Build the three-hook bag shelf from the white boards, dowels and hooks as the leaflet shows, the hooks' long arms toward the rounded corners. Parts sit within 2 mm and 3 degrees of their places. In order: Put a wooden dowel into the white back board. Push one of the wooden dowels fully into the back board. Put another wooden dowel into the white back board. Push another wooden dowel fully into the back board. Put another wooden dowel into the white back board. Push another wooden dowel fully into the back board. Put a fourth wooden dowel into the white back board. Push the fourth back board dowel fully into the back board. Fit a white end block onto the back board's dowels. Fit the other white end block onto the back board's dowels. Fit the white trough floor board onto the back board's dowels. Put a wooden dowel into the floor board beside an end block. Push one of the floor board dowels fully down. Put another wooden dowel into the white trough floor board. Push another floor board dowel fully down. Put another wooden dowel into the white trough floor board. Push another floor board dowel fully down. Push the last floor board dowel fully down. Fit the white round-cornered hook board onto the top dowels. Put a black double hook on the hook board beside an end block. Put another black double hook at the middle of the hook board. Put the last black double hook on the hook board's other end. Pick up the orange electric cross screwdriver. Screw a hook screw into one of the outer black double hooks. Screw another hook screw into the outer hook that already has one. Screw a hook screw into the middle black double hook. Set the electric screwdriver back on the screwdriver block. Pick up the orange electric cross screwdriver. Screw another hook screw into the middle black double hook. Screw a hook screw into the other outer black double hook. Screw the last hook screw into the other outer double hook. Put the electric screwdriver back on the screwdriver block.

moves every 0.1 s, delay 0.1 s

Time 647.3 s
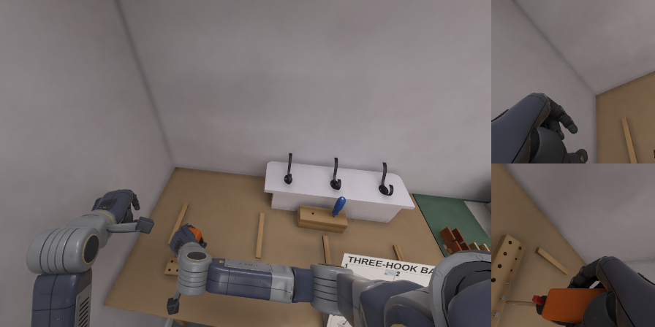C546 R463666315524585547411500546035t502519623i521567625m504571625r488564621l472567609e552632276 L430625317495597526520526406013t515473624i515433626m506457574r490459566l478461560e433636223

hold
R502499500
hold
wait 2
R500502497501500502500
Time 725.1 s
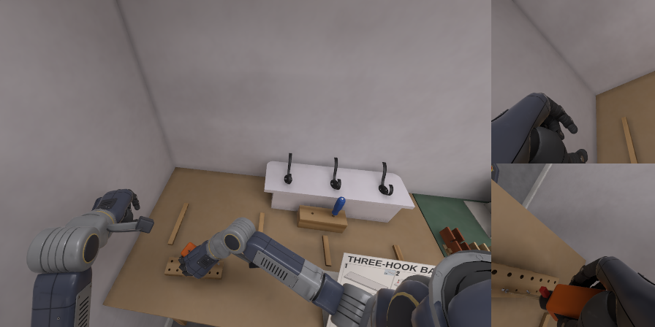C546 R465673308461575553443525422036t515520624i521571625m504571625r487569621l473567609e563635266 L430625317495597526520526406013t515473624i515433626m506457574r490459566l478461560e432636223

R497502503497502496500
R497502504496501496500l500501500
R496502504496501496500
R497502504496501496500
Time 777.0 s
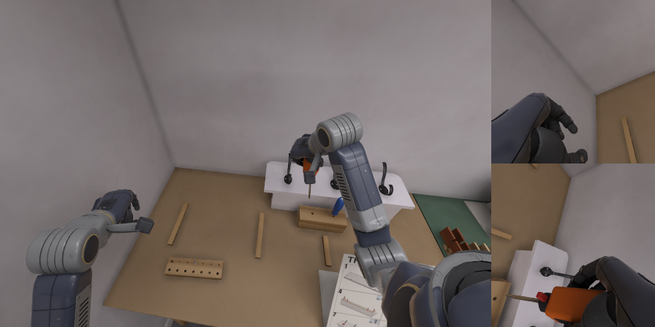C546 R551618358549584524426525563036t505520623i522569625m505572625r488567622l473567609e577621287 L430625317495597525520526406013t515473624i515433626m506457574r490459566l478461560e432636223

R448499485497492500500
R448499485496492500500
R448500485496491500500
R448502485496491501500
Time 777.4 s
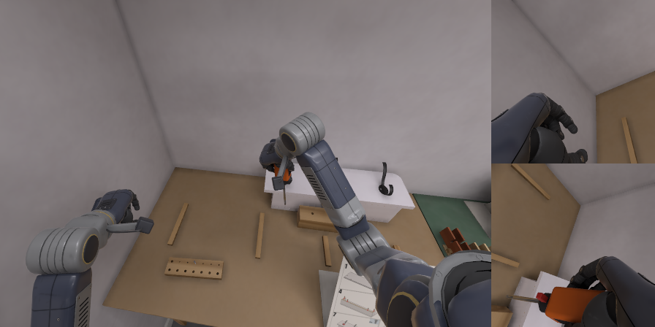C546 R528618352546585526419528551035t504520623i522569625m505572625r487567622l474567609e569619293 L430625317495597525520526406013t515473624i515433626m506457574r490459566l478461560e432636223

R449507485496491501500
R451511486497491500500t503538487
R453517486497490500500
R455523487496490501500
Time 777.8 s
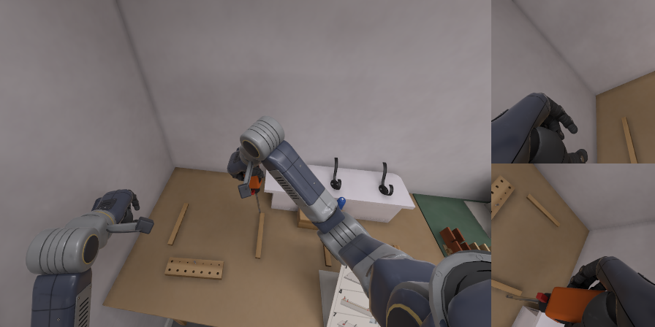C546 R505622346542587527413531538035t504520623i522569625m505572625r487567622l474567609e559617298 L430625317495597526520526406013t515473624i515433626m506457574r490459566l478461560e433636223

R458529487496491501500e485502499
R460532488497491501500
R461533489497491501500
R462533489496491500500
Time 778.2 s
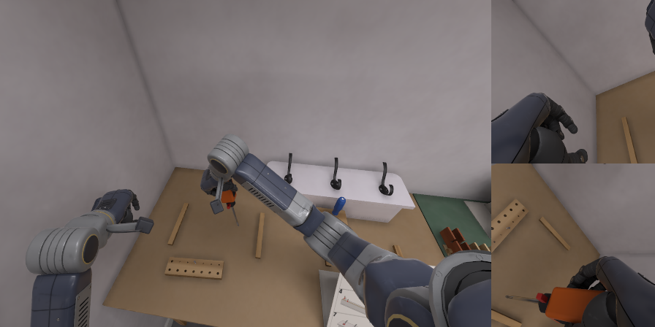C546 R486634341538588527408532523035t503520623i522568625m505572625r487567622l474567609e552617297 L430625317495597525520526406013t515473624i515433626m506457574r490459566l478461560e433636223

R462534489497491501500
R462534489497491501500t502538487m500489497
R462534489497491501500
R462533489497491501500
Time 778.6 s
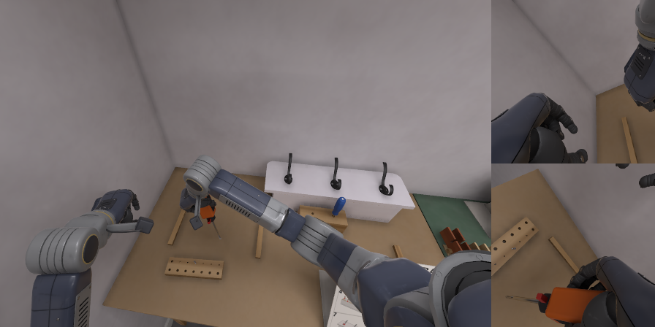C546 R469650336535590527406534509035t503520623i522568625m505571625r487567622l474567609e543618296 L430625317495597526520526406013t515473624i515433626m506457574r490459566l478461560e433636223

R462533490497491501500
R464531490497492501500
R468527491497493501500t509537488m500488496r500497499l499499500
R475521493498494501500
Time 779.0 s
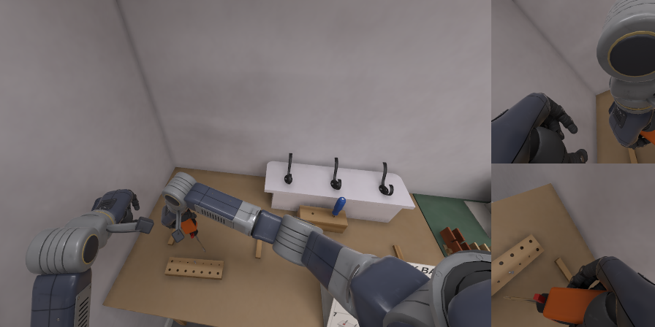C546 R452665331532591526406534495034t498521622i522568625m505572625r488565621l474567609e531615295 L430625317495597526520526406013t515473624i515433626m506457574r490459566l478461560e433636223

R484513496499496502500t511537489r500499500
R492506498
R499501499500499501500t512537489i499481494l499500500
Rt512537488r501500500
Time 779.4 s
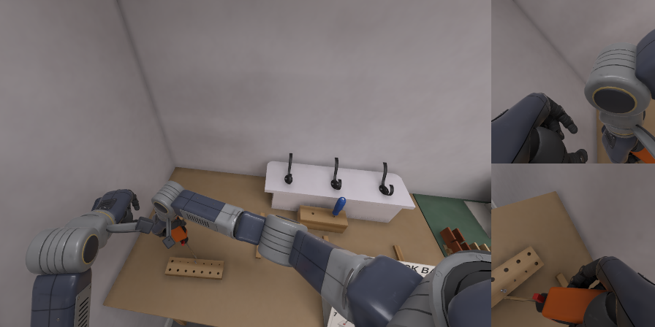C546 R443672329530592526406533488035t498521622i522568625m505572625r487565622l473567609e524612294 L431625317495597526520526406013t515473624i515433626m506457574r490459566l478461560e433636223

hold
hold
hold
Rt513537489r499499500l500499500
R502499500
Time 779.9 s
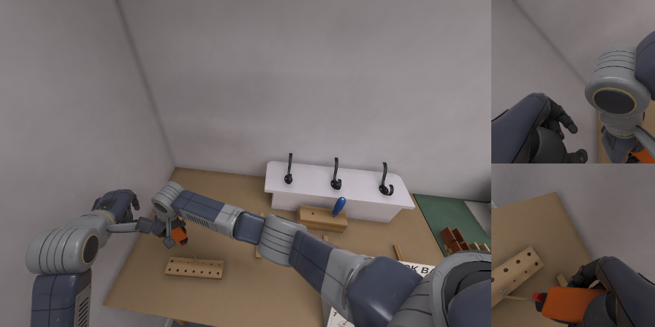C546 R443672329529592526406533487035t499521622i523569625m505572625r488565622l473567609e524612294 L430625317495597526520526406013t515473624i515433626m506457574r490459566l478461560e433636223

hold
Rt513537488r500501500
R502498499
hold
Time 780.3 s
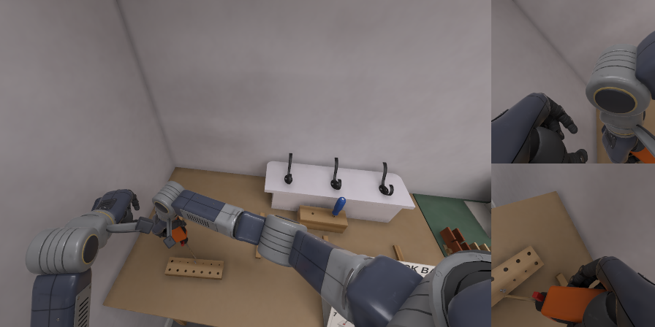C546 R443673330529592526406533487035t501521623i523569625m505572625r487565622l473567609e524612294 L430625317495597526520526406013t515473624i515433626m506457574r490459566l478461560e433636223

Rr500498499
R501500499500501502500
R501502500499502504500
R502503500499502504500
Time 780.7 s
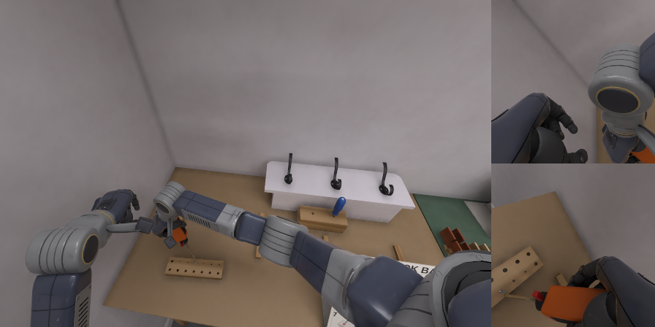C546 R444673330528593525406531488035t501521623i523569625m505572625r487565621l473567609e525613294 L430625317495597526520526406013t515473624i515433626m506457574r490459566l478461560e433636223

R502502498
Rt513537488i497479493m499487495r501498500
hold
hold
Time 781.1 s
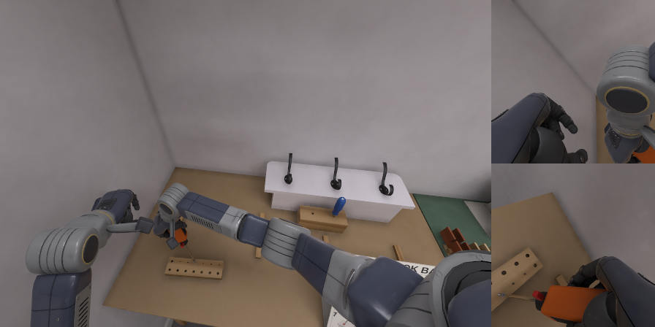C546 R444674330526594524405529489035t502521623i522570625m505572625r488564621l473567609e526614293 L430625317495597526520526406013t515473624i515433626m506457574r490459566l478461560e433636223

R501499499r500501500
R501499499
hold
R501498499
Rr500498499l500501500
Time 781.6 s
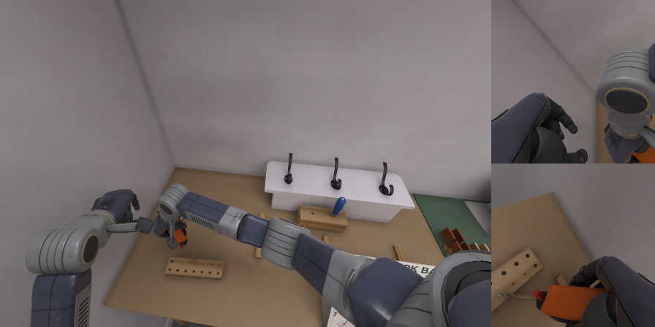C546 R443675330526594524405529489035t502521623i521570625m505572625r488565622l473566609e526614293 L430625317495597526520526406013t515473624i515433626m506457574r490459566l478461560e433636223

hold
R501498499
R499499502498500499500
R497499504497500497500l500499500
R496499505497500497500
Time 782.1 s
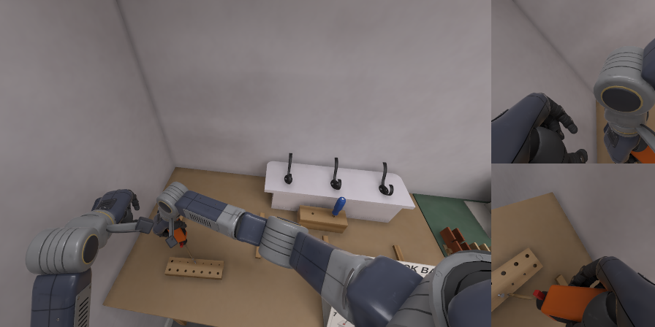C546 R443675331527594522405530489036t502521623i521570625m504572625r487564621l473567609e525613294 L430625317495597526520526406013t515473624i515433626m506457574r490459566l478461560e433636223

R497499503497500497500
R501497499
R505496496
R506497496500500500500
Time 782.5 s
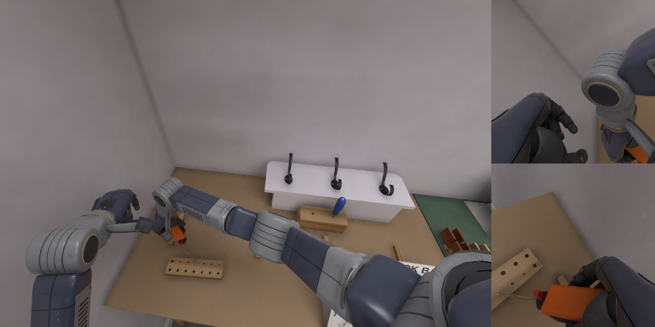C546 R442675331530593519406533488036t502521623i521570625m504572625r487564621l473566609e520609294 L431625317495597526520526406013t515473624i515433626m506457574r490459566l478461560e433636223

R505499497
hold
hold
hold
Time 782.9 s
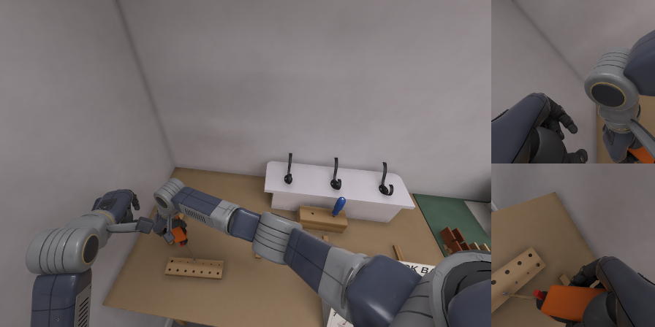C546 R443675331531593519406533488036t502521623i521570625m504572625r487564621l473566609e521610295 L430625317495597526520526406013t515473624i515433626m506457574r490459566l478461560e433636223

R500498498
hold
hold
Ri499477492m500486495r500500501
hold
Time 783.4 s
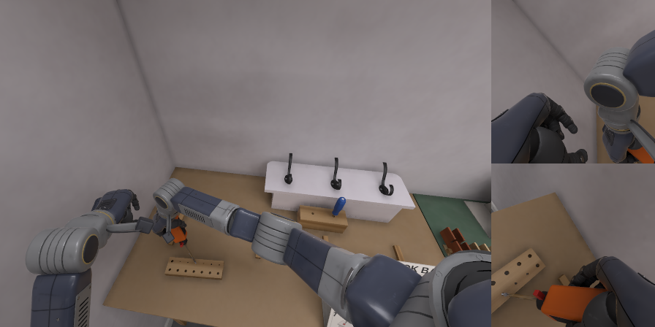C546 R443675330531593519406533488035t502521623i521570625m504572625r487564621l473566609e521610294 L430625317495597526520526406013t515473624i515433626m506457574r490459566l478461560e433636223

hold
R502499498r500503501
R502500497
R502501497i499478492m500487495r500501499
R502501497
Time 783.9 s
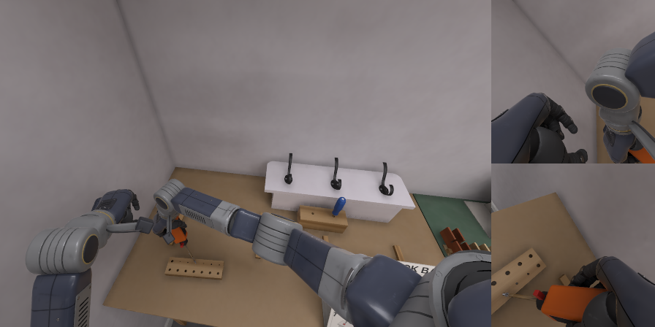C546 R443675330531593519406533488035t502521623i521570625m504572625r487567623l473566609e521610294 L430625317495597526520526406013t515473624i515433626m506457574r490459566l478461560e433636223

R502501497t512537488r500496498
Rr501495499
R502500498
hold
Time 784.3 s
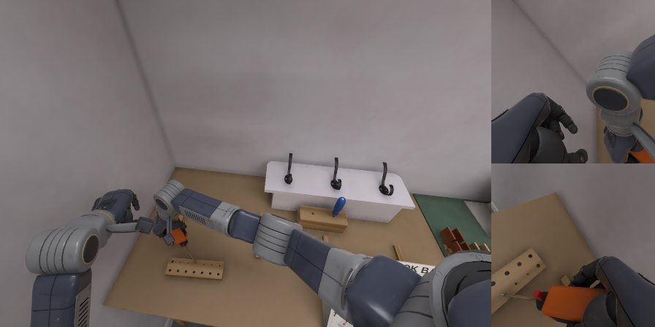C546 R443676330531593519406533488035t501521623i521570625m504572625r488565621l473566609e521610294 L430625317495597526520526406013t515473624i515433626m506457574r490459566l478461560e433636223

Rm500486495r500499500
hold
hold
Rt513537488r500500499
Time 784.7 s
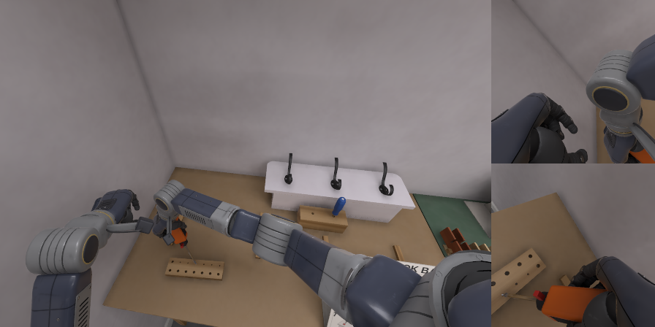C546 R443676330531593519406533488035t501521623i521570625m504572625r488565622l473566609e521611294 L430625317495597526520526406013t515473624i515433626m506457574r490459566l478461560e433636223

hold
hold
R501501499t514537488r500497500
R501502500
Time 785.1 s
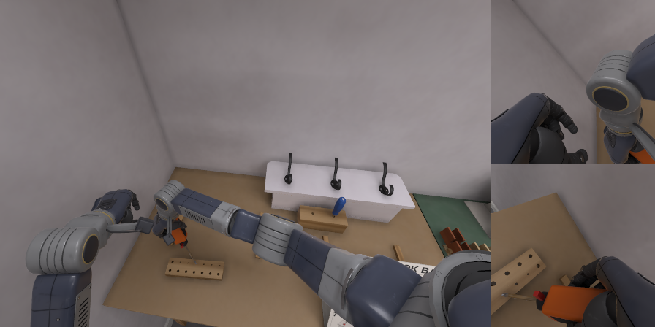C546 R443676330531593519406533488035t501521622i521570625m504572625r487566621l473566609e521611294 L430625317495597526520526406013t515473624i515433626m506457574r490459566l478461560e433636223

hold
Rr501500500l499501500
R502501498r500501500
hold
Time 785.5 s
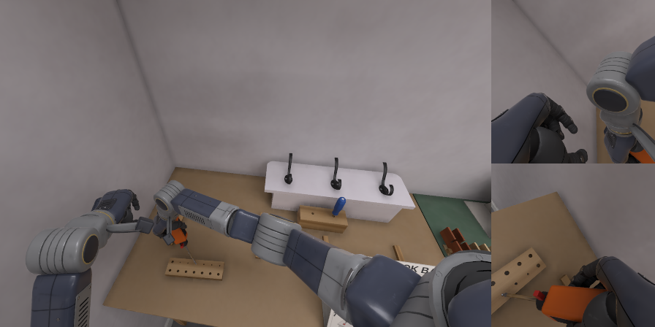C546 R443677330531593519407533487035t501521623i521570625m504572625r488565622l473567609e521610294 L430625317495597526520526406013t515473624i515433626m506457574r490459566l478461560e433636223

Rr500499499
hold
Rr500497499l500499500
hold
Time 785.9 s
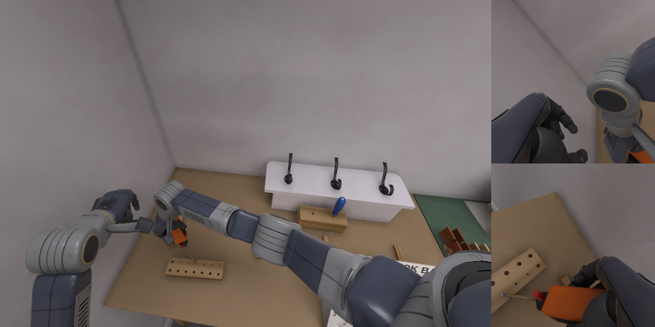C546 R443677330531593519407533487035t501521623i521570625m504572625r487565621l472567609e521610294 L430625317495597526520526406013t515473624i515433626m506457574r490459566l478461560e433636223

hold
hold
hold
hold
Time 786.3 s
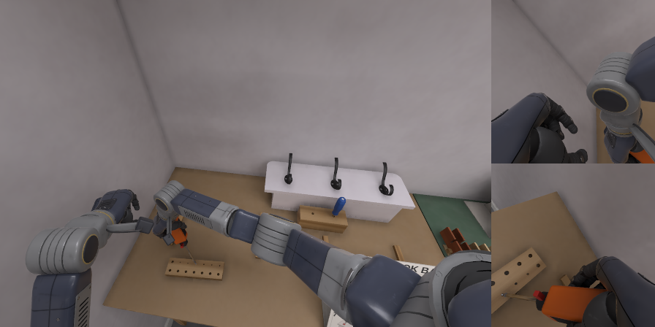C546 R443677330531593519407533487035t501521623i521570625m504572625r487565621l472567609e521610294 L430625317495597526520526406013t515473624i515433626m506457574r490459566l478461560e433636223

Rt515537488r501499500l500501500
hold
hold
R502498499
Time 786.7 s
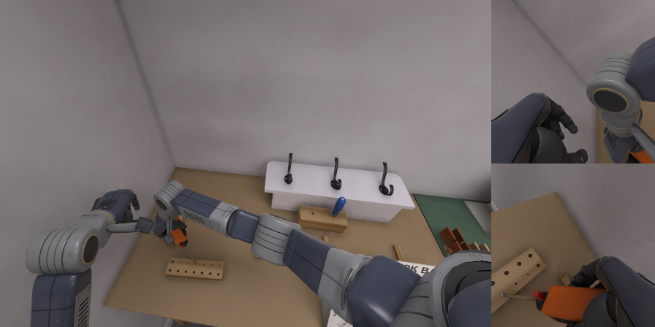C546 R443677330531593519407533487035t501521623i521570625m504572625r487565621l472568609e521610294 L430625317495597526520526406013t515473624i515433626m506457574r490459566l478461560e433636223

R502496499r500499500l500499500
R501495499
R500493500
R498491502r500501500
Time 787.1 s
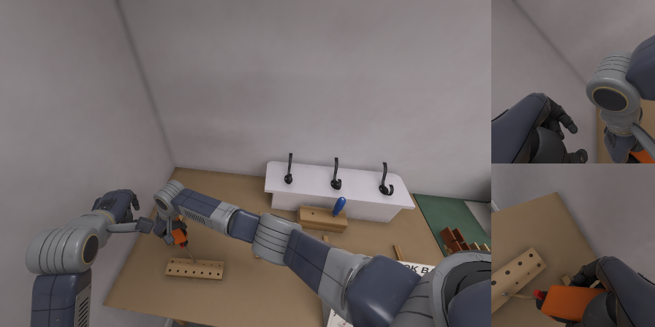C546 R443676330531593519407534487036t503521623i521570625m504572625r487565622l472567609e521610294 L430625317495597526520526406013t515473624i515433626m506457574r490459566l478461560e433636223

R498490503
R498490502
R498490503t510537488m500487495r500497499l500501500
R499492502
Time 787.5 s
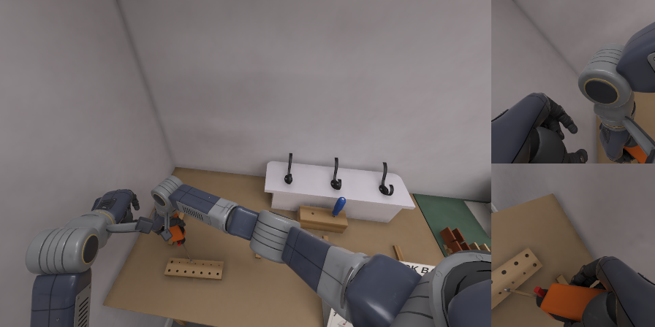C546 R442672331531593519406533488036t505520623i521571625m504572625r487566622l472567609e520609295 L430625317495597526520526406013t515473624i515433626m506457574r490459566l478461560e433636223

hold
Rt509537488m501486495r501500500l500499500
hold
hold
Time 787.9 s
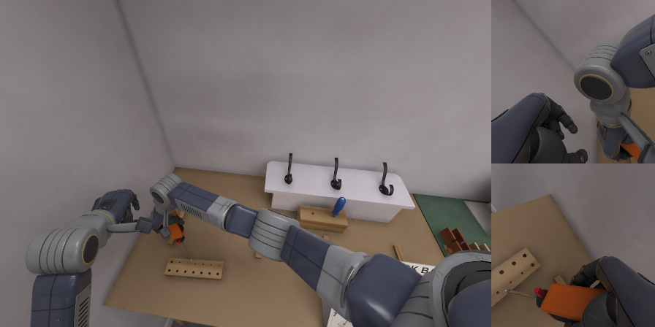C546 R441671332531593519406533488036t504521623i521571625m505572625r488565621l472567609e519608295 L430625317495597526520526406013t515473624i515433626m506457574r490459566l478461560e433636223

Rt509537488i500477493r500498500l500501500
R501496499
R502491499
R502490499i498478493r500502500l500499500
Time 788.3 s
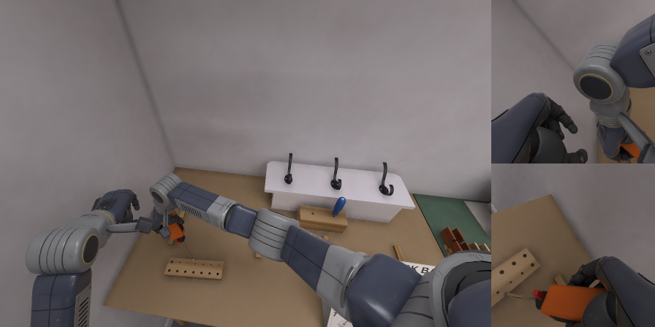C546 R441671332531593519407533488035t502521623i523570625m506572625r488564622l472567609e519608295 L430625317495597526520526406013t515473624i515433626m506457574r490459566l478461560e433636223

hold
hold
Rt512536489r500496499l500501500
hold
B500497500
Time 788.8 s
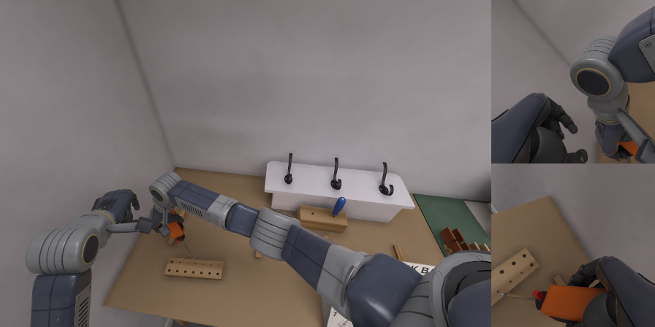C546 R442669332531593519406533488035t502521623i523570625m506572625r488566622l472567609e520608296 L430625317495597526520526406013t515473624i515433626m506457574r490459566l478461560e433636223

Rr500502500l500499500 B498488500
B497475499
R506497499 B496462499
Rm499486495r500496499 B494452499
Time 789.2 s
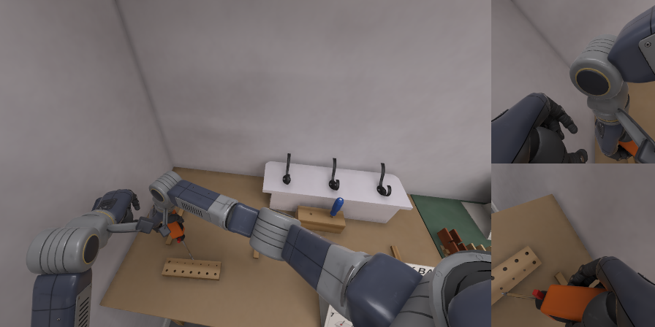C546 R443669332531593519407534488035t503521623i523570625m506572625r488565621l472567609e523608296 L432625317495597526521526406013t515473624i515433626m506457574r490459566l478461560e436636223

B493445499
B493440499
Rt511537488r500502501l500501500 B493438500
B493439500
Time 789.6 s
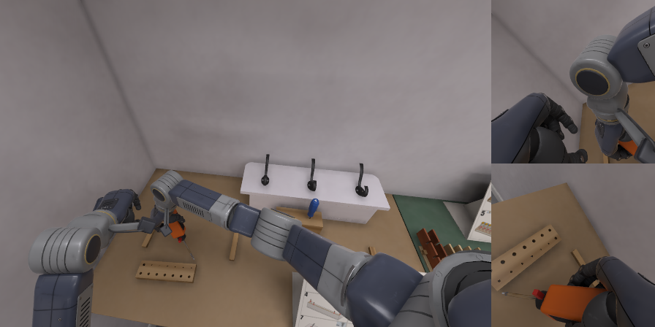C546 R442669332530593519406533488035t503521623i523570625m505572625r487563621l472567609e520608296 L431624317495597526520526406013t515473624i515433626m506457574r490459566l478461560e432636223

B493443499
B494450499
B495459500
B496470500
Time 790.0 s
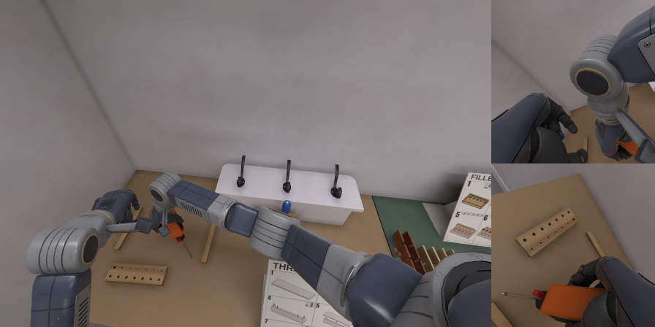C546 R441669332530593519406533488035t503521623i523570625m505572625r487565622l472567609e518608296 L430625317495597526520526406013t515473624i515433626m506457574r490459566l478461560e432636223

B498483500
hold
hold
hold
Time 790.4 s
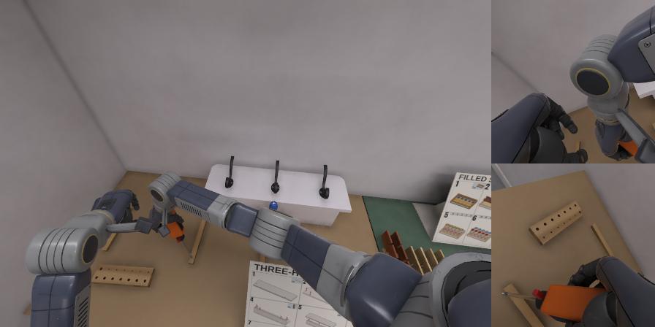C546 R440669332530593519406533488035t503521623i523570625m505572625r487565622l472567609e517607296 L429624317494597526520526406013t515473624i515433626m506457574r490459566l478461560e430636223

hold
Rr500499499l500499500
hold
hold
